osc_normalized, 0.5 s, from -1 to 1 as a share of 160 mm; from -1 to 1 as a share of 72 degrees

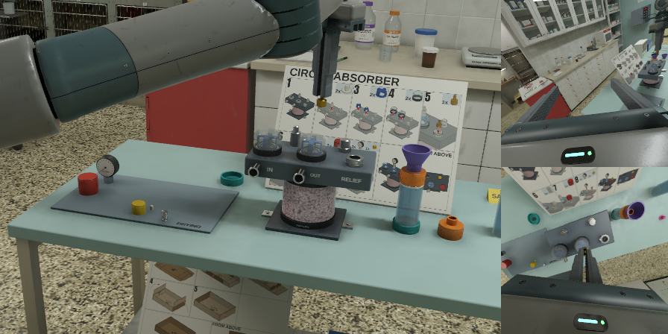R 697 -502 289, -1 1 -100, -31 -95 0, 6. L 602 182 443, 83 -52 -20, -55 -82 -17, 128. Base. Camera -390 -825 575, 85 37 -37, 41 -91 3

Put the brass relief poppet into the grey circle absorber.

[-0.003, -0.321, -0.412, -0.004, 0.006, -0.107, 0.90, 0.001, -0.004, 0.000, 0.000, 0.000, 0.000, -1.00, 0.000, 0.000, 0.000]
